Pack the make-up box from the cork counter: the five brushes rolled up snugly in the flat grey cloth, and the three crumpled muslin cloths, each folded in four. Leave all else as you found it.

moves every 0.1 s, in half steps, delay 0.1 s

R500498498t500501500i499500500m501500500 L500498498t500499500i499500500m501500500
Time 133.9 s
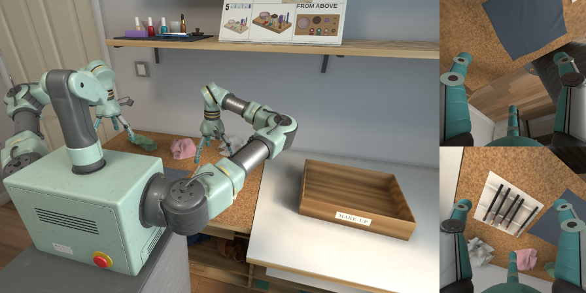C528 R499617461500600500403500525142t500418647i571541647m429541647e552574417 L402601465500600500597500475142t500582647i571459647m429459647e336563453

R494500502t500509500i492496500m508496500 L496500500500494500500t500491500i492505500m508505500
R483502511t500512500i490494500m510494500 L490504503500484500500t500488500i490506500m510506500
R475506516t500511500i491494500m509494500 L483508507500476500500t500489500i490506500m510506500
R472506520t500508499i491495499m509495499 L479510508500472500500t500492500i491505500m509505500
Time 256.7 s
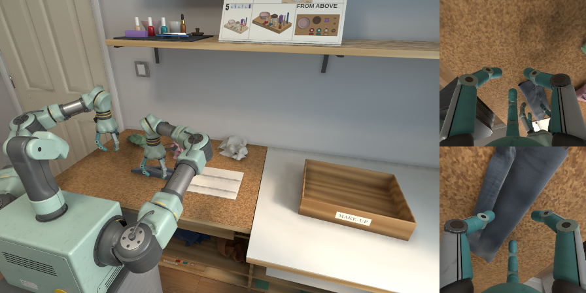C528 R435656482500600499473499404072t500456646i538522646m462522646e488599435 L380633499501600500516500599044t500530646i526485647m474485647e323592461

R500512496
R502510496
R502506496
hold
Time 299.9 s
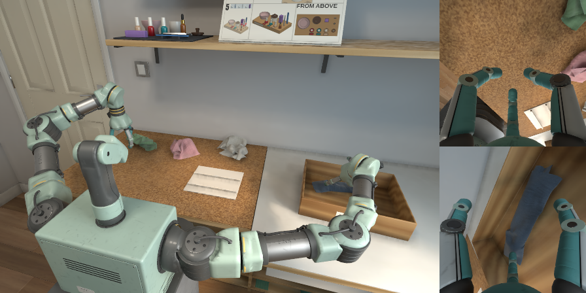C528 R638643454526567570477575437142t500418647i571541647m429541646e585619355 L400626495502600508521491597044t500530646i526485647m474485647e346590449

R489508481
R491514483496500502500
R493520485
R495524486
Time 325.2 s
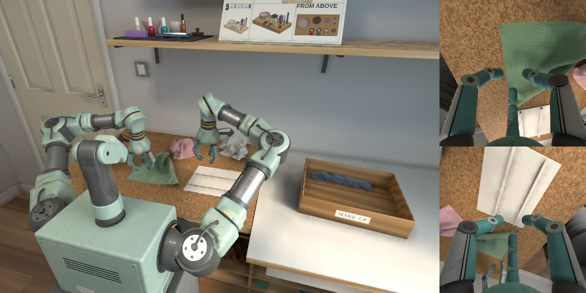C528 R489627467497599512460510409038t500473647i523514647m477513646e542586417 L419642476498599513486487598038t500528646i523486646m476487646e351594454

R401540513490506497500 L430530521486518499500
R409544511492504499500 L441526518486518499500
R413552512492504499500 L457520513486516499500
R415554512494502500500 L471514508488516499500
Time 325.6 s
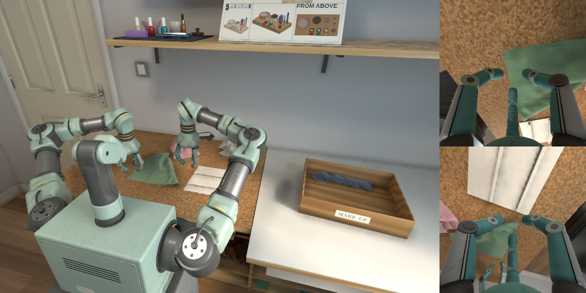C528 R471635469499600506457505410038t500473647i523514647m477513646e528589427 L407648479500600505497495600038t500528646i523486646m476487646e342599451

R421556510494502500500 L486506503
R431550509494502500500
R447540506494504500500
R464528503494504498500 L502496498
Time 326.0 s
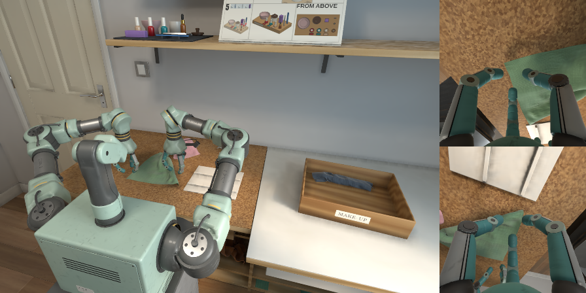C528 R459643471499600502456502410038t500473647i523514647m477513646e518593432 L404650480500600500503500600038t500528646i523486646m476487646e341599450

R482514501
R494504500
hold
hold
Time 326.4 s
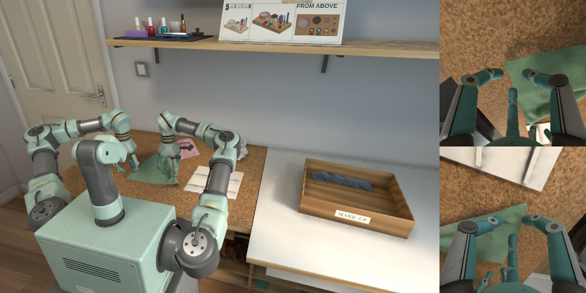C528 R454647472501600500455500411038t500473647i523514647m477513646e513595434 L404650480500600500503500600038t500528646i523486646m476487646e341599450

hold
hold
R504498496 L504498498
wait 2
R502498498 L502496496
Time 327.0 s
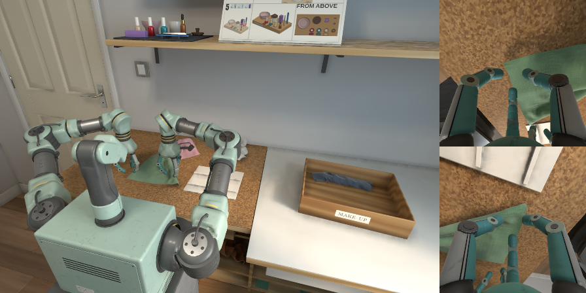C528 R454647472501600500455500411038t500473647i523514647m477513646e513595434 L405650480500600500503500600038t500528646i523486646m476487646e341599451

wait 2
R505516492500488500500 L502510500
R509534487500476500500 L502524500
R511546485500468502500 L502534500
R511544485500466502500 L502534500500498502500
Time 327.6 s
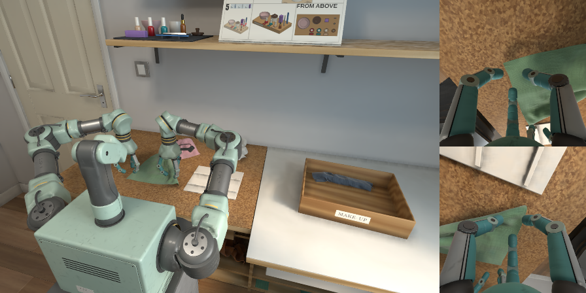C528 R455651471501600500462500407038t500473647i523514647m477513646e516598435 L405652480500600500503500600038t500528646i523486646m476487646e341601451

R509536489500466500500 L502528500
R507530490500468500500 L502524498500498500500
R502522494500476500500 L500518498
R502518496 L500514498
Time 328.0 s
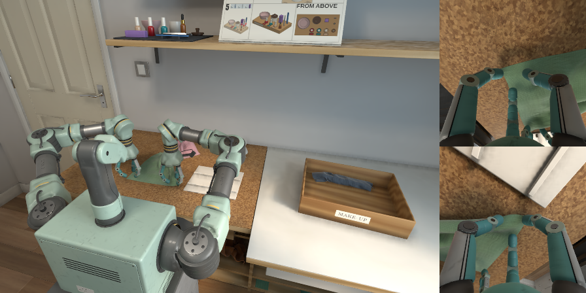C528 R456657469500600500479500402038t500473647i523514647m477513646e518601435 L405657481500600500502500600038t500528646i523486646m476487646e341603452

R502512496 L500510498
R502508496 L502506498
hold
hold
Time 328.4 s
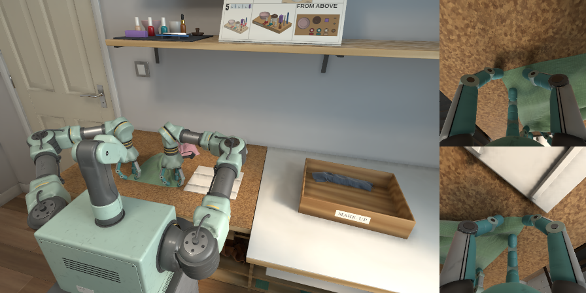C528 R457659469500600500485500401038t500473647i523513646m476512646e518602435 L405659481500600500501500600038t500528646i523487646m477487646e341605452

Rm500502501 Lt500499500
Ri501500501 Li499500500m501500500
Rm501502501 Lt500496499i495503498m505503498
Lt500494498i492504497m508504497
Li493504498m507504498
Ri501500501 Lt500497500i497501500m503501500
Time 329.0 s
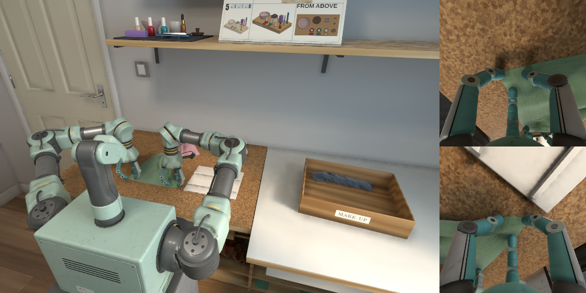C528 R457659469500600500485500401038t500473647i523513646m476513646e518602435 L405660481500600500501500600031t500525646i520489645m481489645e341605452

Rt500501500m500503501 Lt500504502i506497503m494496503
Ri502500501 Lt500505502
Lt500506502
Lt500506501i505497501m495497501
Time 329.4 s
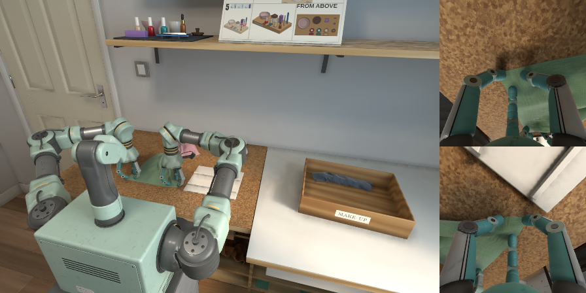C528 R457659469500600500485500401038t500473647i523513646m477513646e518602435 L405660481500600500501500600030t500524646i519489646m481488646e341605452

Lt500505501i505497501m495498501
Rt500503499i498499500m503500500 Lt500499500i499500500m501501500
R500506498t500507497i492495497m508496497 L502502500t500494499i493504498m507504498
Rt500512496i486492494m515493494 L502504500t500489497i487507495m513508495
Rt500514494i482489491m519490491 Lt500485494i482510491m518510491
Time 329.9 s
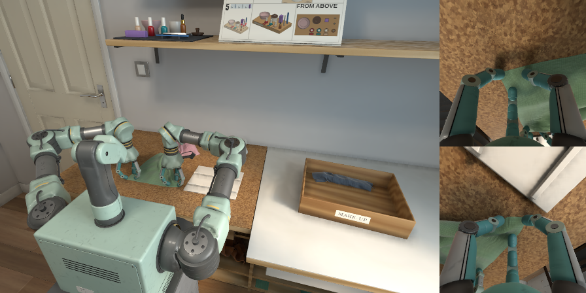C528 R456660469500600499485499401030t500478645i520511645m480511645e518603435 L405660481500600501501499600028t500524646i518490645m482489645e341605452

R500502498t500511496i486492493 L502502496t500487495i486508493m513508493
Ri493496497m507496497 Lt500506503i510494505m490495505
Rt500501501i499500502m501500501
Rt500498502i502502503m498502503
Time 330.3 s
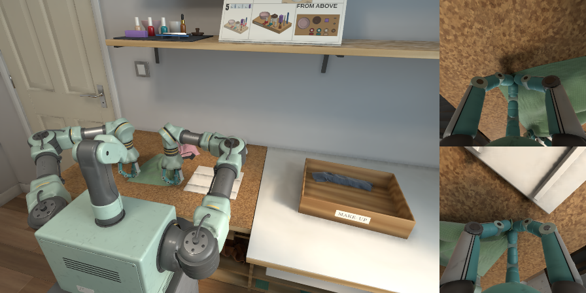C528 R456660469500600500485500401004t500488641i508504640m492504640e518603435 L405660481500600500502500600011t500514643i512494643m488494643e341605452

Rt500497502i503503503m497503503 Lt500508504i506496503m494496503
Rt500497502i504503503m496503503 L500498498t500507503i504497502m495496502
Rm497502502 Lt500507503m495496502
Rt500498502i501501501 Lt500507502i503498501m495496502
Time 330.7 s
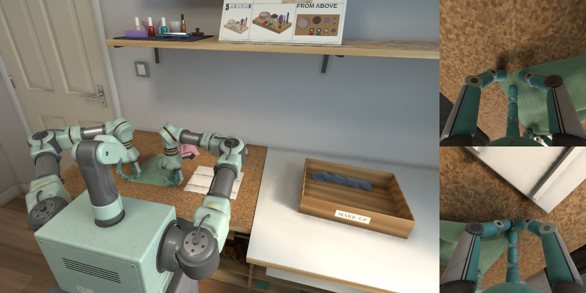C528 R456660469500600500485500401010t500486643i511507644m490506643e518603435 L405660481500600500502500600026t500521646i519489646m482490646e341605452

Lt500507502
Li502499501
Lt500506502i502499501
R500500498t500501500i496497498m503498499 L502504500m497497502
R498500498t500504498i493495496m507496497 L502508500t500504502i501500501m498498502
Rt500508496i488493493m511493494 Lt500498499i496503498m503502499
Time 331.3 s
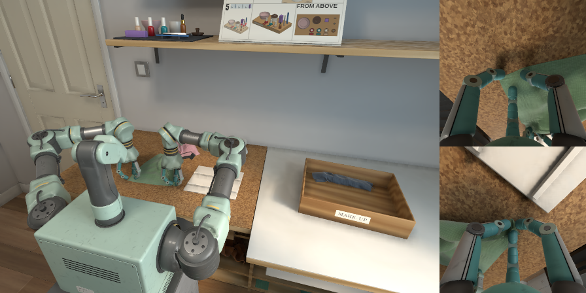C528 R456660469500600500485500401009t500487644i510506643m490506643e518603435 L405659481500600500502500600030t500523647i521488647m480489647e341605452

R498500498t500509496i489494494m511494494 L504510500t500491497i488507495m511506495
Lt500485494i481511491m518510491
Rt500508497i490494494m510495494 Lt500486494i484509491m516510491
Rm511494494 Lt500489495i489506494m510507494
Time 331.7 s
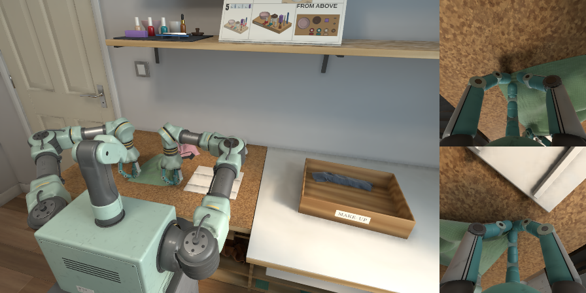C528 R456660469500600500485500401003t500490643i508504642m492504642e517603435 L406660481500600501501499600004t500513643i507496641m493495641e341605452

Ri489494494 L502500496t500494498i493503497m506503497
Rt500508496 Lt500508504i507495505m493495505
Rt500509496 Lt500503502i501498502m499499502
Ri488493493m512494493 Lt500509505i509494505m492494505
R502498498 L502498498t500510506i509495505m492495505
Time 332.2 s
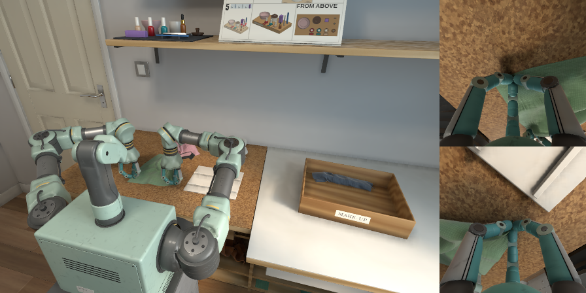C528 R456660469500600500485500401002t500490644i508504643m492504643e517603435 L406660481500600500501500600003t500511642i508496642m492496642e342606453

Rm512493493 Lt500511506i510494505m490494505
Lt500511506i509494505m491494505
Rt500510495m513493492 Lt500511505i508495504m492495504
Li507495503
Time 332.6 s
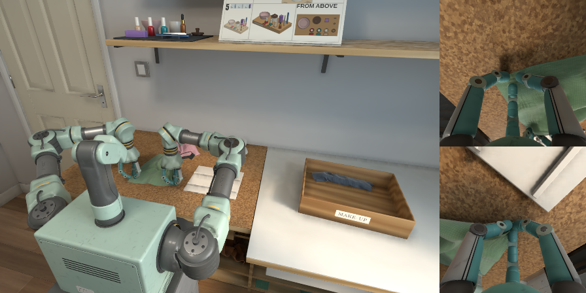C528 R456660469500600500485500401002t500490644i507504643m492504643e517602435 L406660481500600500502500600016t500515646i514492646m486492646e342605452

Li506496503
Rt500509496m512493493 L500500500
Ri489494493m511494493 L500494500t500511503i506496502m493495502
Rt500508496m511494494 L498492498500494500500t500520502i514491501m485491502
